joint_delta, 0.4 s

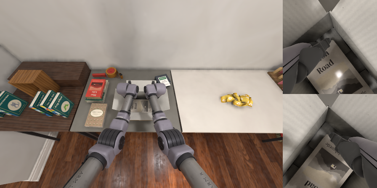R joints 45 -17 41 2 -85 102, 622 -27 88, 0 78 -63, 0 -63 -78, 26, tips 56 104 75, 30 140 100, 5 149 106, -20 141 102, -44 120 89. L joints 46 -16 40 2 -84 100, 623 27 88, -1 -78 -63, -2 -63 78, 27, tips 56 -104 74, 30 -141 100, 5 -150 106, -20 -142 100, -44 -123 85. Torso joints 508. Base. Head 0 58. Camera 229 0 837, 53 0 -85, 0 -100 0

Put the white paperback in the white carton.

R492508517522494492499i499494506m500504496r500500498l499502497 L494508514520493493496i499507506m500501501r500501502l500499499 B500500500 E501500
